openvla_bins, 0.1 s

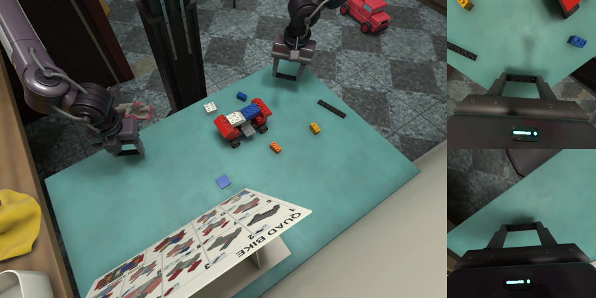R -264 6 687, 3 47 88, 100 -10 2, 63. L 199 -234 780, 2 48 88, -95 -26 17, 63. Base. Camera 644, -2 -47 -88

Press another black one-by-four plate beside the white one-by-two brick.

147 121 125 129 139 149 122 119 137 117 129 141 151 121 128 128 128
